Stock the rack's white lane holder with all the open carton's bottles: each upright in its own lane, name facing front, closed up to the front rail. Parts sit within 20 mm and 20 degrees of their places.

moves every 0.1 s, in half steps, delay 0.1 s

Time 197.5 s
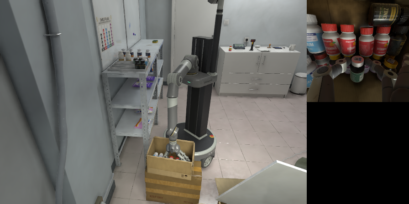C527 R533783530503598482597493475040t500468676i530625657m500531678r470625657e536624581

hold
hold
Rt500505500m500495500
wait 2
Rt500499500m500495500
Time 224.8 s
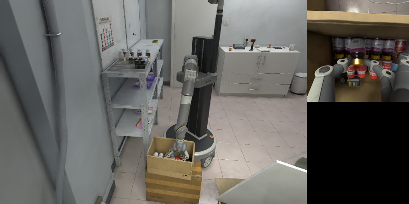C527 R544774526498599487403501525031t500471676i530613666m500526678r470614666e563615571

R497460486535500493500i500499501r500501499
R496444480535500493500r500499500
R494426473535500493500e494518502
R492406473520500496500
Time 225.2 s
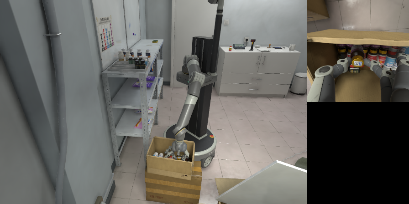C527 R543764523504599512403500525031t500471676i530611668m500526678r470611667e576620569

R491398485504500500500
R498394494490500503500
R502398500480500504500
R502410502480500504500
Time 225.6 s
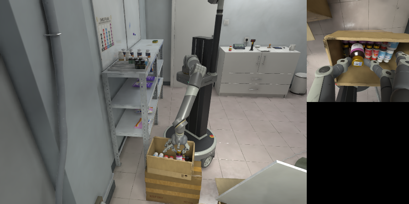C527 R543742520503599511403500526031t500471676i530611668m500526678r470610668e576605569

R500428504484500505500
R500456502490500503500
R500482500
hold
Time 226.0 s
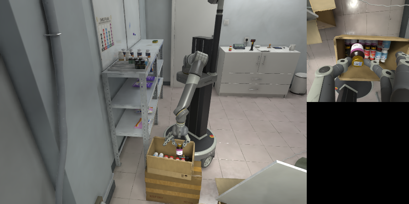C527 R542729520500600499403500526031t500471676i530611668m500526678r470610668e578584573

hold
R500500502
hold
hold
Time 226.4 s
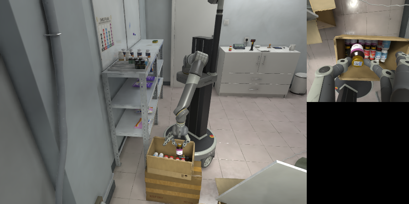C527 R542729520500600500403500526031t500471676i530611668m500526678r470610668e578584573

R500496502
R493474513498508498500t500506498i500499500m500491497r500499501
R484450527496516494500t500508498i500496502m500488496r500495503
R475422540495526490500i500493504r500493504
